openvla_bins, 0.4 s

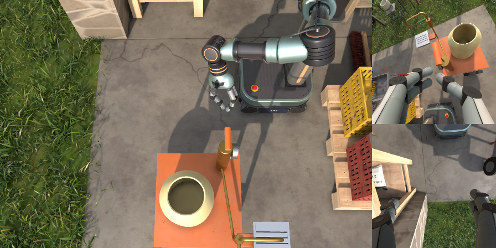R -101 -810 1730, 5 31 95, -1 95 -31, 126, tips 0 -75 146, 12 74 147, -12 74 147. L 146 -67 1338, 23 76 61, -88 -11 46, 5, tips 0 12 145, 12 -10 146, -12 -10 146. Camera 2421, -4 -31 -95

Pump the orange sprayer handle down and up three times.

128 128 128 128 128 128 255 128 128 128 128 128 128 128 128 128 129 145 130 128 128 128 11 128 128 128 128 128 128 128 128 128
